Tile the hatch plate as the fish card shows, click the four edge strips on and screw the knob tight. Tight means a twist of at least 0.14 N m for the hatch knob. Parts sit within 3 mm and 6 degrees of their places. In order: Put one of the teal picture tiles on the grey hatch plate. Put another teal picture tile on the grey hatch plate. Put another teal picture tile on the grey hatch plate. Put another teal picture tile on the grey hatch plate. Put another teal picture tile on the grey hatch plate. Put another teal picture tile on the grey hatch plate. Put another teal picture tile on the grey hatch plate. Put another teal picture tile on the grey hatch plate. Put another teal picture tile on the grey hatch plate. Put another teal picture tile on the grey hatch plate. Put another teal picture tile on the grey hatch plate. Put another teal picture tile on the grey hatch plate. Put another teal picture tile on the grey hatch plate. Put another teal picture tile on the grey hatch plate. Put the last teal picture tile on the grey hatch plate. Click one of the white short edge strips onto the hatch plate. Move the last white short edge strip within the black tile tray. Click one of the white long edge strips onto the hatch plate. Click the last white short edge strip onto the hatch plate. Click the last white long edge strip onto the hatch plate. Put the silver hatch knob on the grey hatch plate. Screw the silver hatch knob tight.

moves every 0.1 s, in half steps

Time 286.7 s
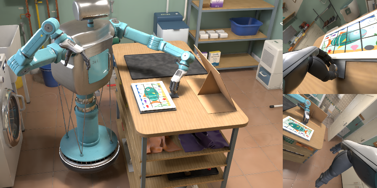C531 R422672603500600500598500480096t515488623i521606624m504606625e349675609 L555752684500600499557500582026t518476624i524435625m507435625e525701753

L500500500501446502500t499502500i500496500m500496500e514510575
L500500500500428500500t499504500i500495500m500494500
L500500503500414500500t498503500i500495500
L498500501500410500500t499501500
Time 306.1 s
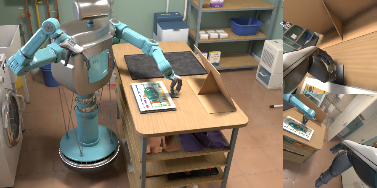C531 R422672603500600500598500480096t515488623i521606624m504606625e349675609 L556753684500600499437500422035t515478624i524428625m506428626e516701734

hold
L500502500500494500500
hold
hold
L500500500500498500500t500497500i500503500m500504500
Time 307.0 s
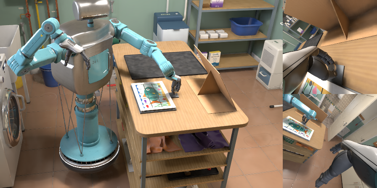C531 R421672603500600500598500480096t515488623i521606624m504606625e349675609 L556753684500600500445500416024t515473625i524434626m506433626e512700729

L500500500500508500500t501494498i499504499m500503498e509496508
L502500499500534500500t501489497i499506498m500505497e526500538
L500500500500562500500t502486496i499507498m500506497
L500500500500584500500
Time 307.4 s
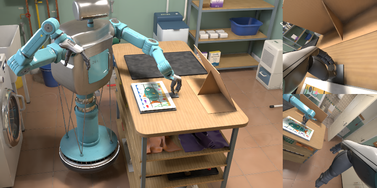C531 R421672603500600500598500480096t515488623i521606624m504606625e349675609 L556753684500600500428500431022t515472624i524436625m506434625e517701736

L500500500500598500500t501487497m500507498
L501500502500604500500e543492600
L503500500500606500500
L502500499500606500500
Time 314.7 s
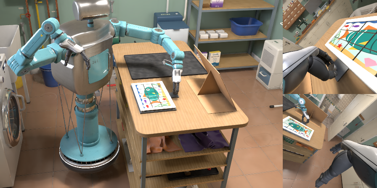C531 R421672603500600500598500480096t515488623i521606624m504606625e349675609 L555753684500600500505500600022t517473624i523436625m506436625e528696771

L502502499500588500500
L502502499500580500500t497486497m500506498
L500500497500558500500
L500500497500528500500
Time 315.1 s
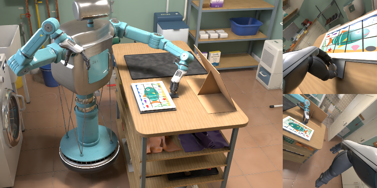C531 R421672603500600500598500480096t515488623i521606624m504606625e349675609 L555753684500600499556501583022t517473625i523436625m506436625e525698754

hold
hold
Lt496486496
Lt497490497i500504499m500504498
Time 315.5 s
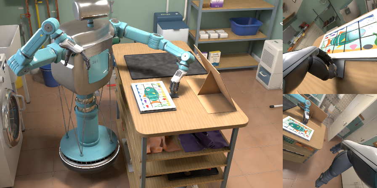C531 R421672603500600500598500480096t515488623i521606624m504606625e349675609 L555753684500600499559500581022t517473625i524436625m506436626e525698753

L500500497500502500500t499496499i500501499m500501499
L500500497500504500500t500501500i500499500m500499500
L500500497501498502500t500501500i499499500m500499500
L500502497503488500500t499501500i500498500m500498500
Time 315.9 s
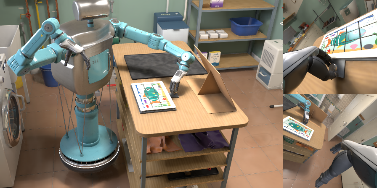C531 R421672603500600500598500480096t515488623i521606624m504606625e349675609 L556753684500600499558501581026t518475625i523434625m507434625e525698752

L500502500502468499500t499501500i500497500m500497500
L498502501500448500500t499504500i500494500m500494500
L500500503500428500500t498504499i500496500e515498586
L500500500500416500500t498502499
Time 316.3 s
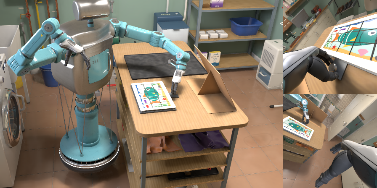C531 R422672603500600500598500480096t515488623i521606624m504606625e349675609 L556753684501600501521499598035t516479624i524429625m507429625e527699765

L500498500498414501500i500499500
L498500501497418502500t499499500
L500500500498422501500
L499500498500420500500
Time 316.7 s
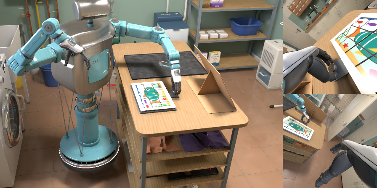C531 R422672603500600500598500480096t515488623i521606624m504606625e349675609 L556754684500600500464500593035t515478624i524428625m507428625e529695775

L499500498500418500500
L500500500498414501500
L503500500500404500500
L502498499500396500500
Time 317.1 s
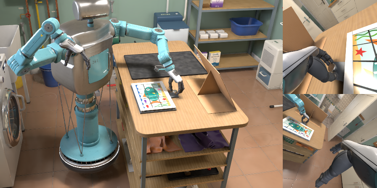C531 R422672603500600500598500480096t515488623i521606624m504606625e349675609 L556753684499600500415499552035t515478624i524428625m507428625e529695771

L500498497499394498500e492508423
L502500499502394499500
L503500500502394499500
L498500501501394502500
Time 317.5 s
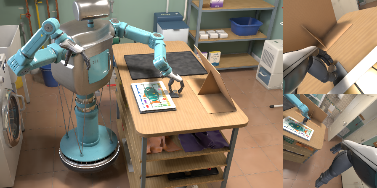C531 R422672603500600500598500480096t515488623i521606624m504606625e349675609 L556753684500600499402500479035t515478624i524428625m507428625e526698754

L498502501501394502500e459506398
L498502501503400500500
L497500500503414500500
L496502501501438502500
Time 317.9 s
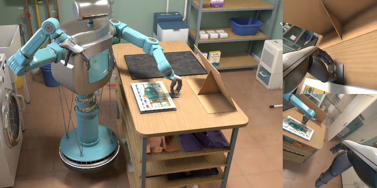C531 R421672603500600500598500480096t515488623i521606624m504606625e349675609 L556753684499600500436499423035t515478624i524428625m507428625e517699735

L498500501500470500500
hold
L500500500
L500500500500500500500
Lt500498500i500501500m500503500
L500500500500498500500t500493500i500507500m500508500
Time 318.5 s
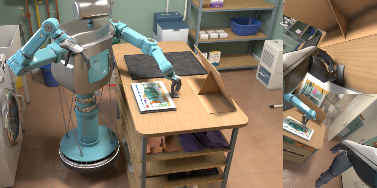C531 R422672603500600500598500480096t515488623i521606624m504606625e349675609 L556753684500600499442499419034t515478624i524428625m507429625e514699731

L500500500500494500500t500490500i500510500m500505500
L499500498500494500500t500496500i500504500m500506500
L500500500500494500500t500500499m500501500
L500502500500498500500t501495498i500501499m500504498
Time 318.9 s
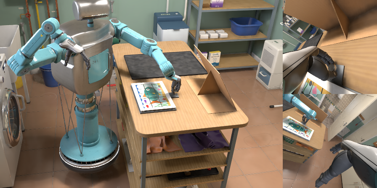C531 R422672603500600500598500480096t515488623i521606624m504606625e349675609 L556753684500600499445499416025t515474624i524434625m507434626e513698729

L500502500500506500500t501490498i499504499m500505498
L500500500500532500500
L500500500500558500500
L502500499500582500500t500492498e549498581
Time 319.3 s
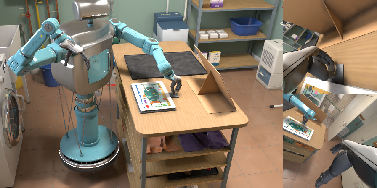C531 R421672603500600500598500480096t515488623i521606624m504606625e349675609 L556753684500600500429500430023t515472624i523435625m507434626e517699736

L502500499500596500500t500491498i500504499m499506498
L500500500500604500500t501489498i500505499
L501502502500606500500t501488497m500507498e535486599
L501502502500606500500
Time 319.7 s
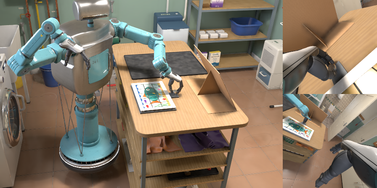C531 R421672603500600500598500481096t515488623i521606624m504606625e349675609 L555753684500600500400500494022t515472624i524436625m506435626e526698755

L502502499498606501500
L502502499498606501500m500506497
L502502499498604501500e508486567
L502502499500596500500
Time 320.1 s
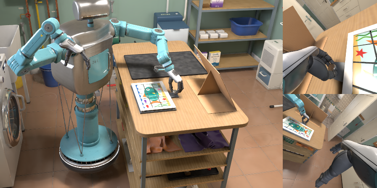C531 R422672603500600500598500481096t515488623i521606624m504606625e349675609 L555753684500600500423500564022t516472624i524436625m506435625e529695772

L502502499500588500500e502484526
L502500499498582501500
L502500499498580501500
L503500498498578501500
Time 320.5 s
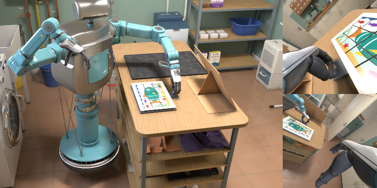C531 R421672603500600500598500480096t515488623i521606624m504606625e349675609 L555753684500600501474499597022t516472624i524436625m506435625e529694775

L503500498499582498500
L503500498499586498500
L502502499500588500500
L500502497500580500500
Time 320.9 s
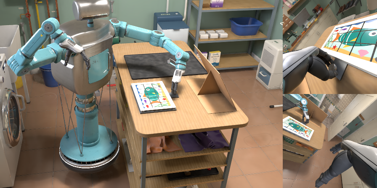C531 R421672603500600500598500480096t515488623i521606624m504606625e349675609 L556753684500600500533500594022t517473624i524435625m507435625e527698764

L500502497500562500500t497487497m500505499
L499500498500534500500
hold
hold
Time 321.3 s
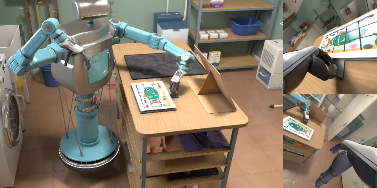C531 R422672603500600500598500480096t515488623i521606624m504606625e349675609 L555753684500600499559501581022t517473625i524435625m507435625e525698753

L500502497
hold
hold
L500502497501504502500t498489497m500504498
